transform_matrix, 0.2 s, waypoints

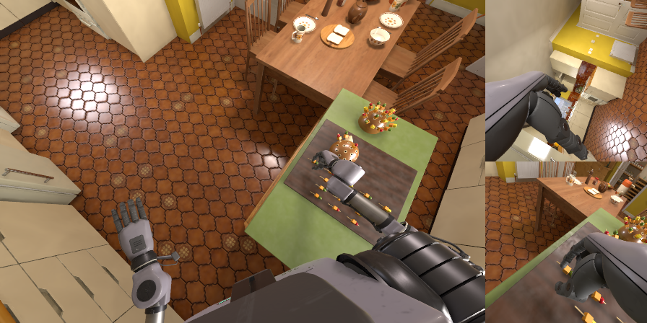R 307 -434 83, 4 23 -97, 76 -64 -12, 15, tips 15 25 124, 22 67 125, 5 43 74, -11 40 66, -27 38 59. L 331 315 261, 68 42 -61, -73 29 -62, 96, tips 15 12 123, 26 -105 124, 5 -106 125, -16 -106 122, -40 -102 103. Base. Camera 209 -18 840, 29 -11 -95, -35 -94 0
right matrix: 0.654 0.755 0.041 0.307 0.729 -0.644 0.232 -0.434 0.201 -0.122 -0.972 0.083; gripper: 0.015; thumb: 0.015 0.025 0.124; index: 0.022 0.067 0.125; middle: 0.005 0.043 0.074; ring: -0.011 0.040 0.066; little: -0.027 0.038 0.059
left matrix: 0.085 -0.730 0.678 0.331 -0.863 0.287 0.417 0.315 -0.499 -0.620 -0.606 0.261; gripper: 0.096; thumb: 0.015 0.012 0.123; index: 0.026 -0.105 0.124; middle: 0.005 -0.106 0.125; ring: -0.016 -0.106 0.122; little: -0.040 -0.102 0.103
base: 0.000 0.000 0.000

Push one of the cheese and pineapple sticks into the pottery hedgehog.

right matrix: 0.703 0.695 0.150 0.299 0.632 -0.708 0.316 -0.419 0.326 -0.128 -0.937 0.082; middle: 0.005 0.044 0.074; ring: -0.012 0.041 0.065
left matrix: 0.085 -0.730 0.678 0.331 -0.863 0.287 0.417 0.315 -0.499 -0.620 -0.605 0.261
base: 0.000 0.000 -0.001
